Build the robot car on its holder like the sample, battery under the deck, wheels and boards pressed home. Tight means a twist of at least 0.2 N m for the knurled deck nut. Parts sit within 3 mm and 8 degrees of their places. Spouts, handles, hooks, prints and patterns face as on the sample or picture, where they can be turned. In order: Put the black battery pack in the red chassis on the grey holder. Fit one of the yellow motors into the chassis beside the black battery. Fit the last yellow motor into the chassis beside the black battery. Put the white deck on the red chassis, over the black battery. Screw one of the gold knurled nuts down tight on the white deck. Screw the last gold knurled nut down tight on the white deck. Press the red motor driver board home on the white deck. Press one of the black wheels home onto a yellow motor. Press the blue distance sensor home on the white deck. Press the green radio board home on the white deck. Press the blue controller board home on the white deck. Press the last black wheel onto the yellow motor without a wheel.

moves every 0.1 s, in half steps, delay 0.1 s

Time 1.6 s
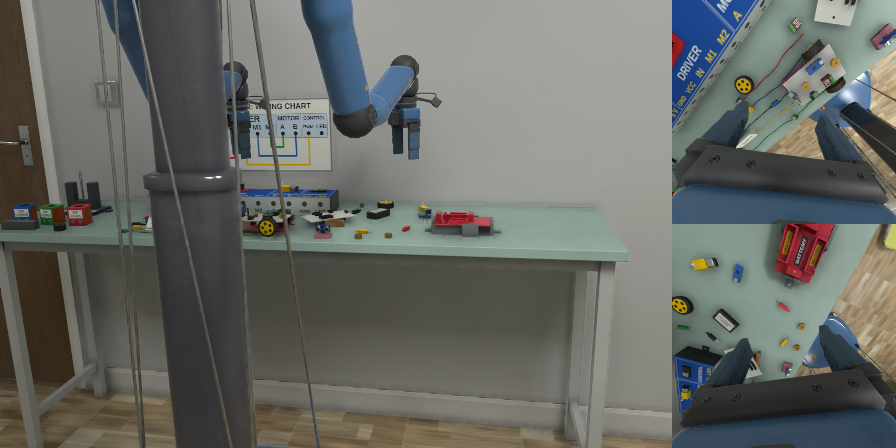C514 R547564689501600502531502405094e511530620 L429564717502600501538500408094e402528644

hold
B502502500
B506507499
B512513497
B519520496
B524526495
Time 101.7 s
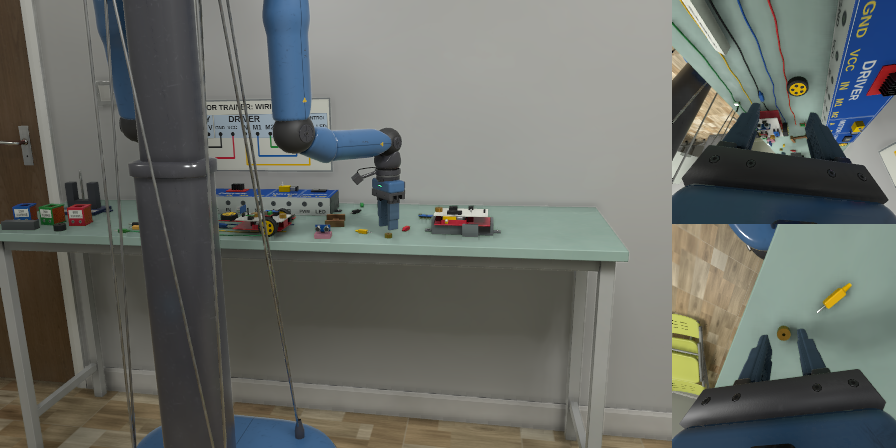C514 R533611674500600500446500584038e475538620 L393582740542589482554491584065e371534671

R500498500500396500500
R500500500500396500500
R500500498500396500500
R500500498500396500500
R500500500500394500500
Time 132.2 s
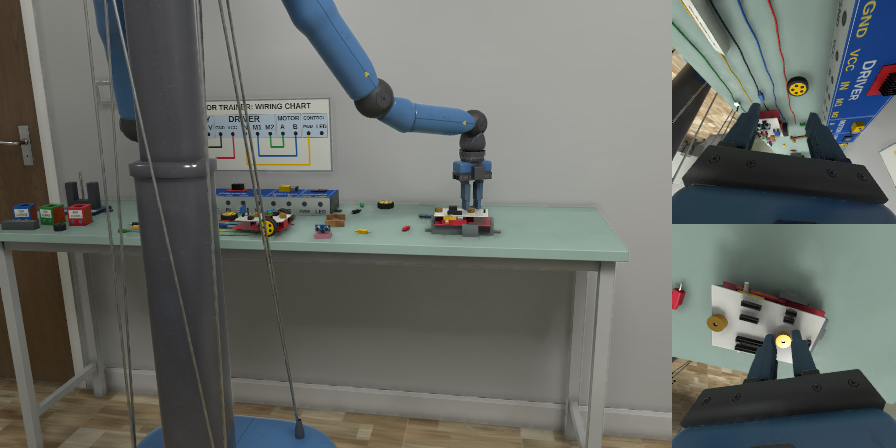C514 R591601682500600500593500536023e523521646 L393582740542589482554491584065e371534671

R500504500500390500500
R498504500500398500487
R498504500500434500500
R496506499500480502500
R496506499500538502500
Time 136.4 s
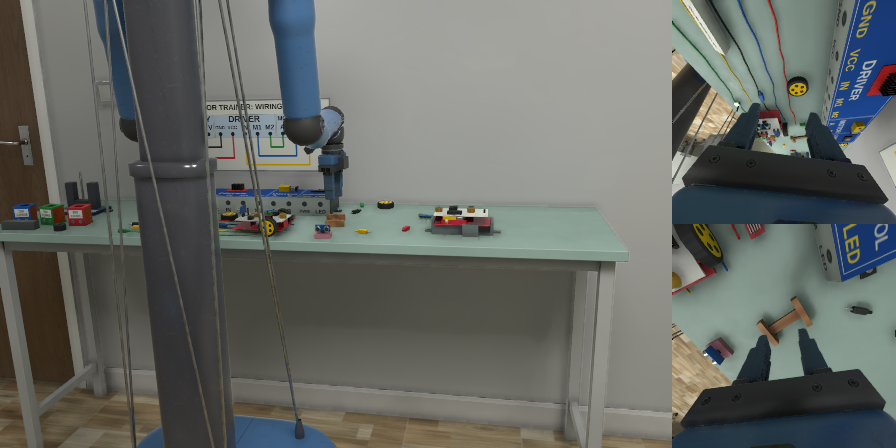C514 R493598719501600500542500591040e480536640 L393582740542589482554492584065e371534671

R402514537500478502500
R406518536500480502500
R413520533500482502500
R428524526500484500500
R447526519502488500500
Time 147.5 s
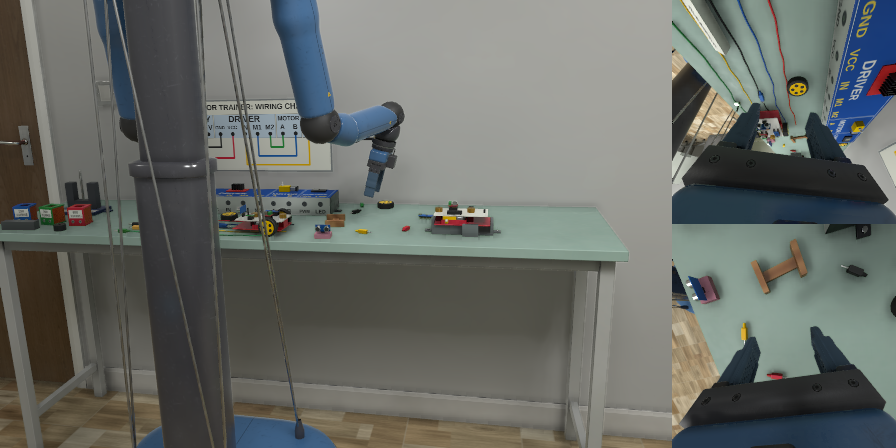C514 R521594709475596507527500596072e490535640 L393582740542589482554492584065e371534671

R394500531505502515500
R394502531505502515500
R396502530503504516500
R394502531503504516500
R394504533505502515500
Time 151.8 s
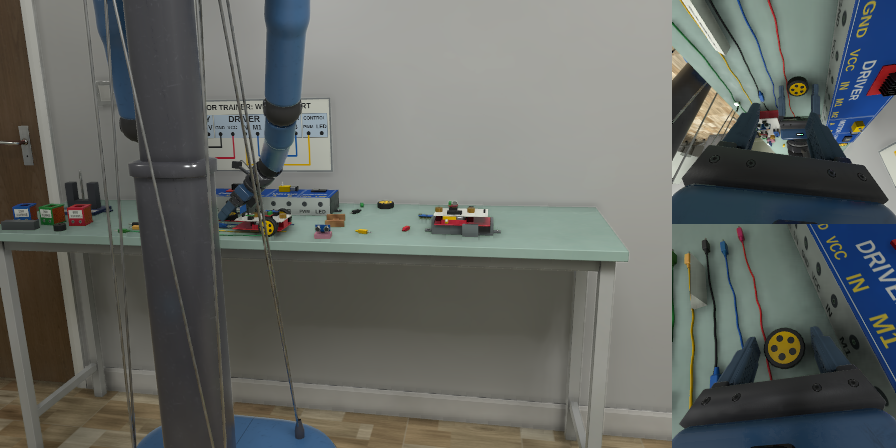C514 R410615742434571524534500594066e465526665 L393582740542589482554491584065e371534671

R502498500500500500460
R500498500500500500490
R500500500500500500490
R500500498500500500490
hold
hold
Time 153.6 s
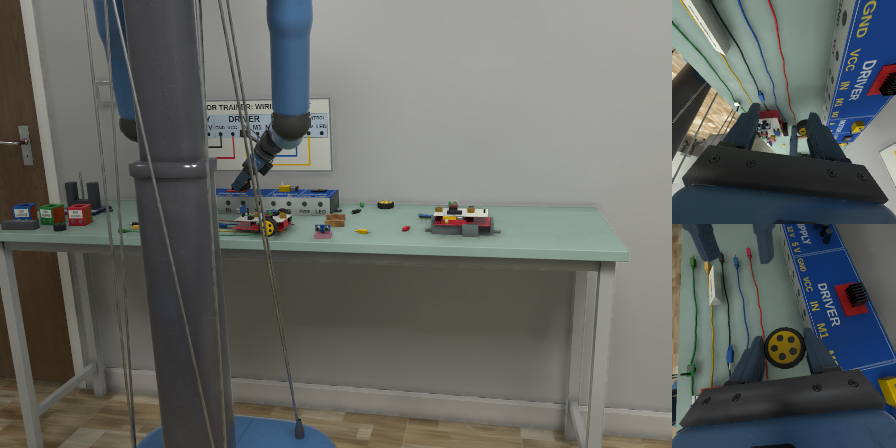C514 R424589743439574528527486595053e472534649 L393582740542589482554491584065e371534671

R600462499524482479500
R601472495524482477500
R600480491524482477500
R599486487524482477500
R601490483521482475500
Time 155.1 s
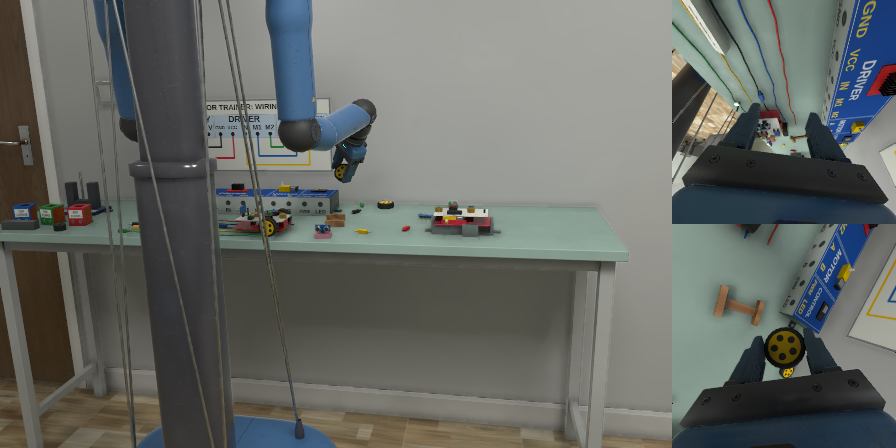C514 R504582722473581551451442565053e478538624 L393582740542589482554491584065e371534671

R590516442515482472500
R589518438512484471500
R587518437512484471500
R586520433513482473500
R584522431511484473500
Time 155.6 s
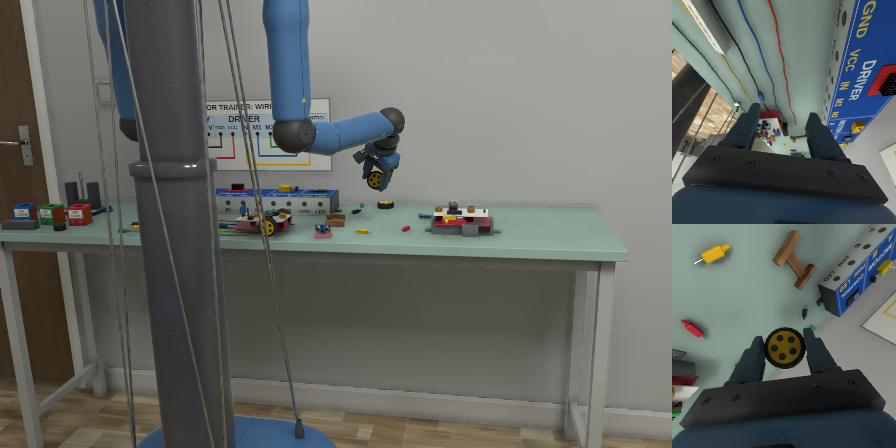C514 R530587703485579559425452546053e475538620 L393582740542589482554491584065e371534671

R581522430508484472500
R579522428508484472500
R579522428509486474500
R575524429507486474500
R569524430507488476500
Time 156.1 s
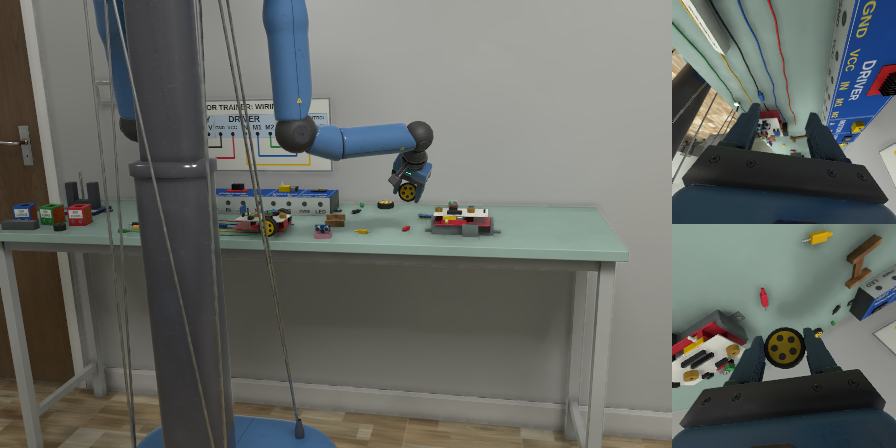C514 R551592684496576564410469531053e478538622 L393582740542589482554491584065e371534671

R557524441506490480500
R545520454503492483500
R528516469502494489500
R515512483501498494500
R507508492
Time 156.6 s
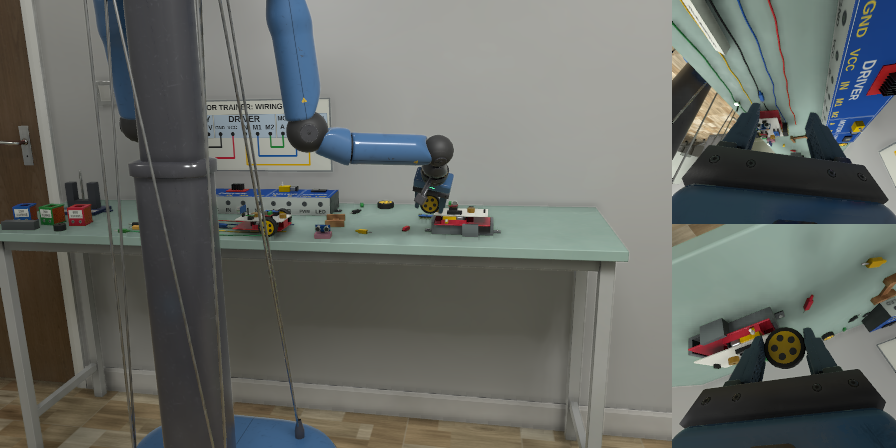C514 R562597672501574567405480523053e483538623 L393582740542589482554491584065e371534671

hold
hold
hold
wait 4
R504504499501500496500
R509510496502500491500
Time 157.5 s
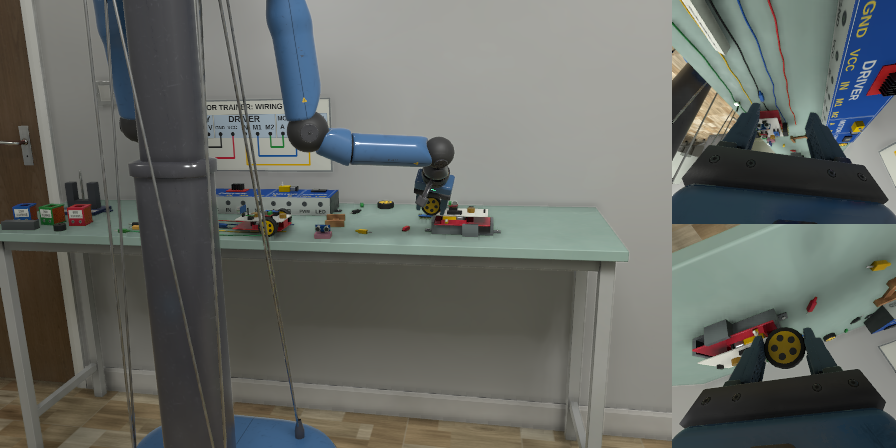C514 R562598672501575567405481524053e483538623 L393582740542589482554491584065e371534671

R521522492503500483500
R530534487503500477500
R534538487503500477500
R532538485502500481500
R525528493502500489500
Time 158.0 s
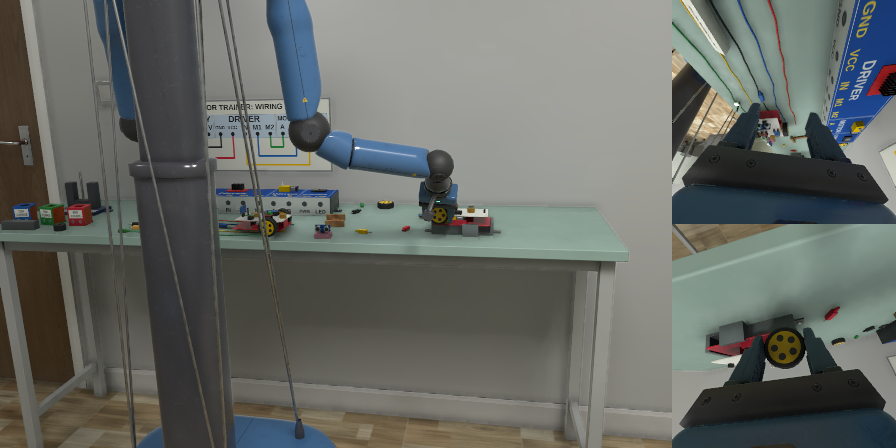C514 R568605670513571569403495523053e485538623 L393582740542589482554491584065e371534671

R515516503
R508506509
R505502513
R503500516
R501498516
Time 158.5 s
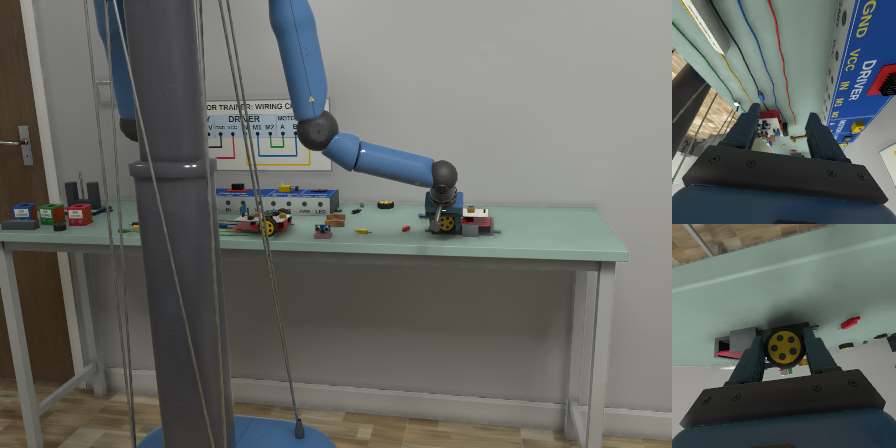C514 R572609671516570569403500523053e489537623 L393582740542589482554491584065e371534671

R503498516
R505498523
R508498529
R509498535
R511498541
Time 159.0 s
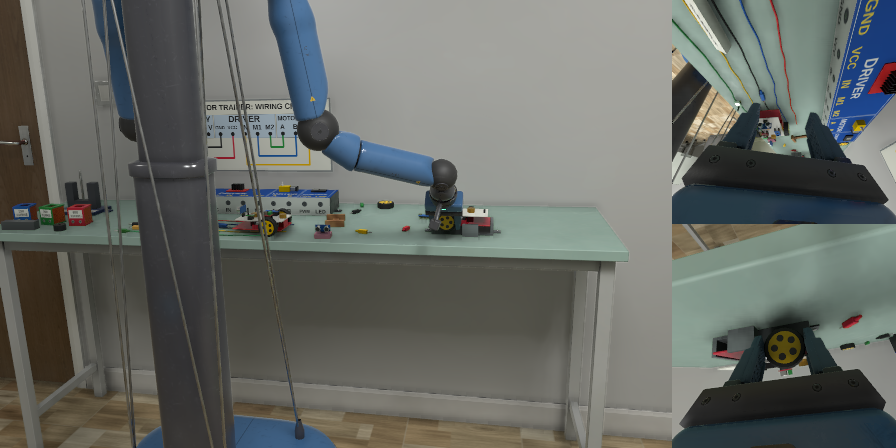C514 R572609672516571568403499524053e490537623 L393581739542589482554491583065e371534671

R513498544
hold
R513500544
hold
hold
R509500533
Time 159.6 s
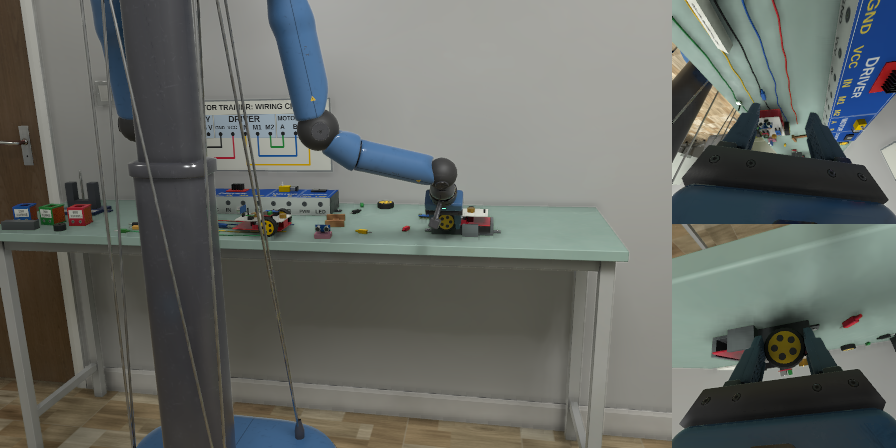C514 R572609672516572567403499524053e490537623 L393581738542589482554491583065e371534671

R507500521
R505500513
R501500506
R500500498
R497500495
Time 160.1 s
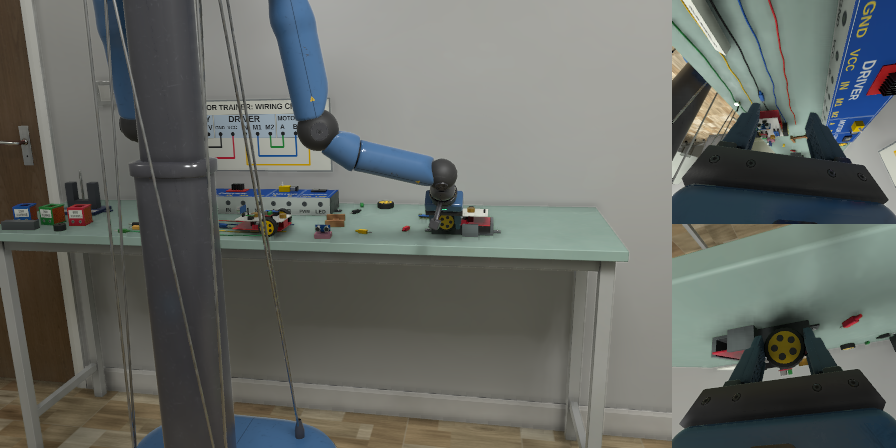C514 R572609672516571568403500524053e489537624 L392582740542589482554491584065e371534671

R497500495
hold
R497498497
hold
hold
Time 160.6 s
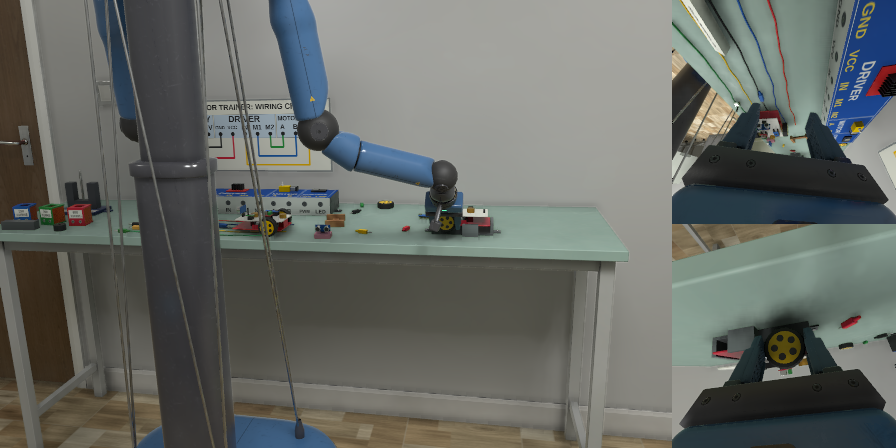C514 R572609671516570569403500523053e489537623 L392582740542589482554492584065e371534671

R500498500
R501498504500500500510
R501498504500500500506
hold
hold
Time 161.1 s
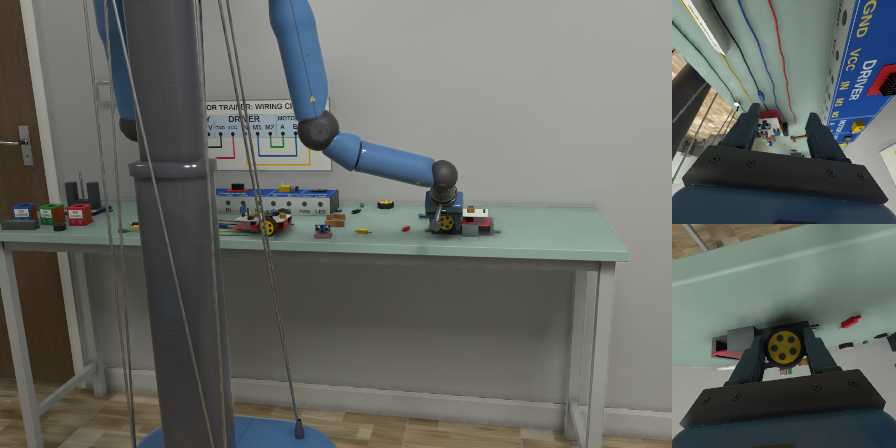C514 R572609671516570569403499523053e490537623 L393582740542589482554491584065e371534671

hold
hold
hold
hold
R499488494
R498472490
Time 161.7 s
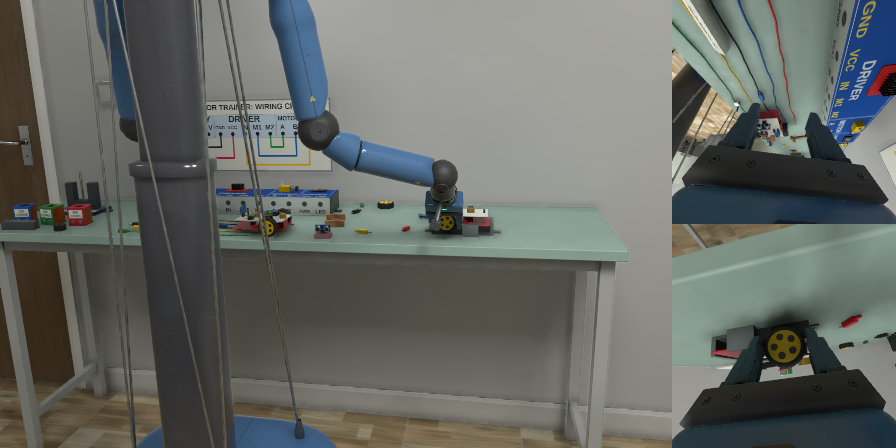C514 R572609672516570569403500523059e489537623 L393582740542589482554491584065e371534671

R496456491498500500500
R493444497496500501500
R488442521488498502500
R482450549482498504500
R467466568475498505500
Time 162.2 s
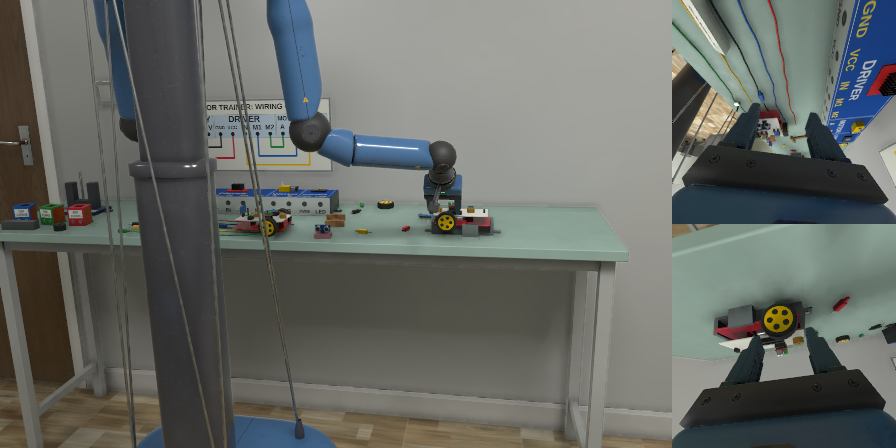C514 R571597672515574566403500522059e484538623 L393582740542589482554491584065e371534671

R449482576471496506500
R429494568469496507500
R413502551471496506500
R400506531473498506500
R395510514475498505500
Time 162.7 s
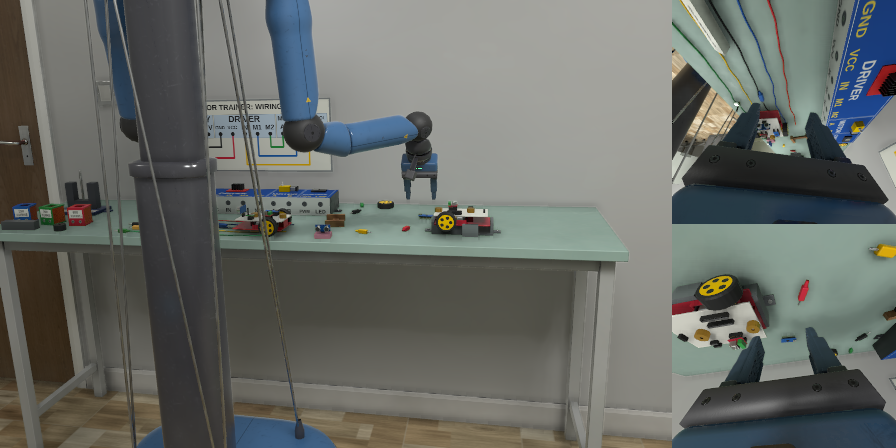C514 R555593690509589544402500519059e480538624 L393582740542589482554492584065e371534671

R392512501477496505500
R392514492478498505500
R395514486482498504500
R395516479483498506500
R395516475483498506500
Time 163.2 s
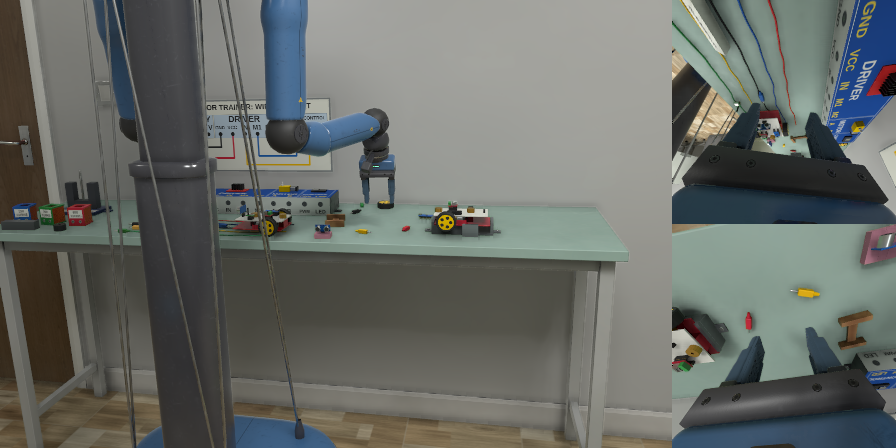C514 R526596690505597523402501518059e471538615 L393582740542589482554492584065e371534671

R396516473484498503500
R400518470486498503500
R405518469489498504500
R423518473491498504500
R440516478493498504500
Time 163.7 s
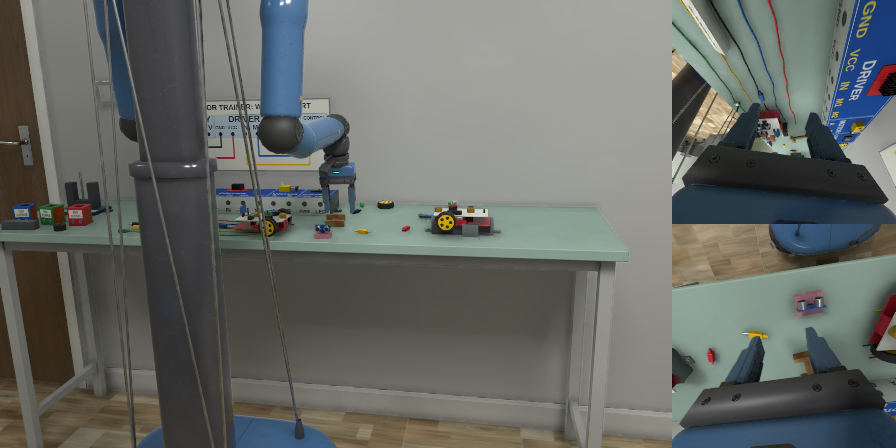C514 R498601682503600509401501516059e470535602 L393582740542589482554491584065e371534671

R458514486495500503500
R476512493497500503500
hold
R498502498
hold
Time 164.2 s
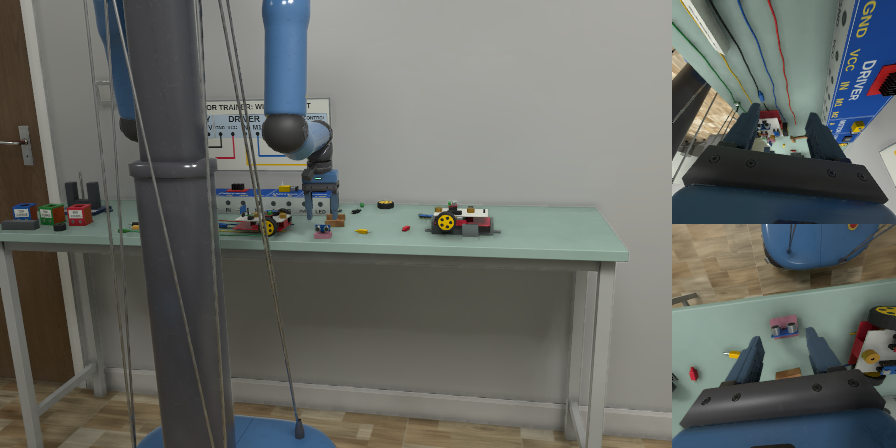C514 R488604679501600504401500516059e473535598 L393582740542589482554491584065e371534671

hold
hold
R498510500
R498524502500498500500
R498530502
R500530502
